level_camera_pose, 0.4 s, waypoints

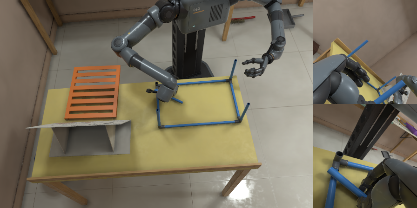R -11 1250 781, -7 100 4, 42 0 91, 7, tips 16 34 124, 25 58 125, 6 58 124, -13 40 60. L 411 1149 879, -100 -1 -6, -6 1 100, 39, tips 17 -19 123, 26 -75 125, 6 -75 125, -13 -40 66. Base. Camera 2051, -5 86 50, 100 6 0
R497812445493600504542500591007t500500500i500500500m500500500r500500500 L603787470400499494494501600039t500500500i500500500m500500500r500500500 B500500500

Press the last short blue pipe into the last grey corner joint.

R497808446493600503542500591000t503520493i499490496m500491496r500501497 B500500501
